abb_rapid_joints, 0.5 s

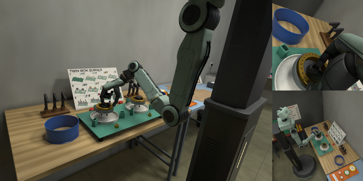R joints 0 -2 126 30 -94 -39, 481 118 138, 4 5 -100, 65 76 7, 26, tips 20 25 148, 20 87 150, 8 53 89, -13 49 80. Torso joints 675. Base. Camera -247 589 503, 70 -65 -30, -66 -75 10
MoveAbsJ [0.0,-2.3,125.9,29.9,-93.8,-39.2], vmax, fine, tool0;
g_MoveTo 25.6;
Set_thumb [19.7,25.2,148.5];
Set_index [19.9,87.0,149.7];
Set_middle [8.2,52.8,89.2];
Set_ring [-13.2,48.7,80.1];
Set_torso [675.4];
Set_base [0.0,0.0,0.0];

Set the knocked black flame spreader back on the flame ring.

MoveAbsJ [0.0,-2.3,125.9,29.8,-93.8,-39.2], vmax, fine, tool0;
g_MoveTo 15.4;
Set_thumb [19.8,31.7,148.5];
Set_index [20.1,79.7,149.8];
Set_middle [8.1,52.0,88.4];
Set_ring [-13.2,48.5,79.4];
